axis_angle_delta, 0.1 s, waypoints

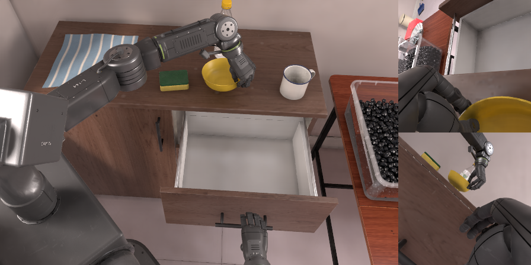R 406 -185 736, 42 48 -77, 50 59 64, 48, tips 13 9 105, 18 70 106, 3 70 106, -11 70 102, -23 72 92. L 693 137 852, 21 17 -96, -3 98 17, 2, tips 13 -29 104, 18 -43 106, 7 -44 104, -10 -41 102, -23 -42 92. Camera 99 -341 1610, 39 44 -81, 75 -66 1

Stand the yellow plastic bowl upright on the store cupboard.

right position: -0.1 0.0 0.0; rotation: -0.89 -0.42 0.19 0.1; gripper: 4.8; thumb: 0.0 -0.1 0.0; index: 0.0 0.0 0.0; middle: 0.0 0.0 0.0; ring: 0.0 -0.1 0.0; little: 0.0 0.0 0.0
left position: -0.7 -0.7 3.0; rotation: 0.10 0.24 -0.97 0.6; gripper: 2.5; thumb: 0.0 1.3 0.0; index: 0.1 -2.0 -0.2; middle: -0.1 -1.4 0.1; ring: 0.0 -1.8 0.0; little: -0.1 -1.8 0.0
